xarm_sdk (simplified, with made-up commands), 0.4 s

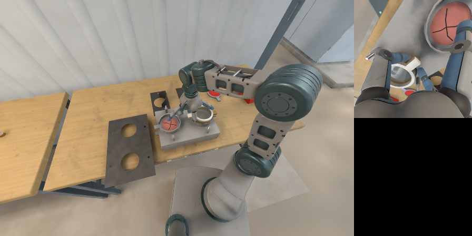R 422 151 133, 3 -8 -100, 93 37 0, 39, tips 0 -29 157, 120 0 141, 0 29 157, -120 0 142. Base. Head 7 55. Camera 11 172 686, 56 7 -82, 13 -99 0
arm.set_servo_cartesian([422.1, 150.9, 133.1, 180.0, 5.2, 111.5])
arm.set_gripper_position(205)
arm.move_thumb(0.0, -28.8, 157.2)
arm.move_index(120.2, 0.0, 141.4)
arm.move_middle(0.0, 28.8, 157.2)
arm.move_ring(-119.6, 0.0, 142.1)
base.move(0.0, 0.0, 0.0)
head.move(7.5, 55.3)

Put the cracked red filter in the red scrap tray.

arm.set_servo_cartesian([421.4, 152.4, 140.9, 180.0, 5.2, 111.5])
arm.set_gripper_position(207)
arm.move_thumb(0.0, -29.0, 157.6)
arm.move_index(123.9, 0.0, 138.5)
arm.move_middle(0.0, 28.8, 156.5)
arm.move_ring(-123.3, 0.0, 139.2)
head.move(7.4, 55.3)
